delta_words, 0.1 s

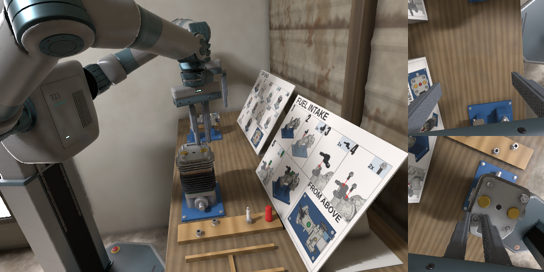R -41 299 675, 0 100 0, -95 0 -30, 21. L -20 270 917, 0 100 -1, -100 0 -7, 126. Base. Camera 493, -5 39 92, 99 13 0

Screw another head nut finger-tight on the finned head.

R right 1 down 1 near 1 ccw 39 open 6 L right 0
